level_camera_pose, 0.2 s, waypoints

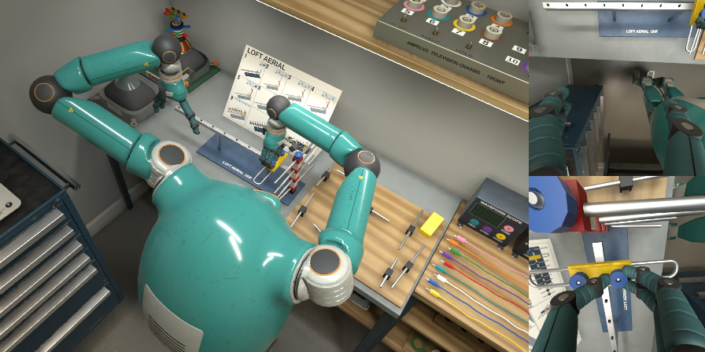R 89 1037 884, 0 100 0, -60 0 -80, 14, tips 0 -16 145, 12 14 145, -12 16 146. L -206 852 877, 0 100 0, 80 0 -60, 126, tips 0 75 145, 12 -74 147, -12 -74 147. Base. Camera 1186, 5 78 62, 100 -6 0
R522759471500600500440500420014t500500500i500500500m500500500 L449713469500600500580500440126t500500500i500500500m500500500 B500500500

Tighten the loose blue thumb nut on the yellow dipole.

R522759471500600500410500457000t500515494i500491497m500486495 B500501500
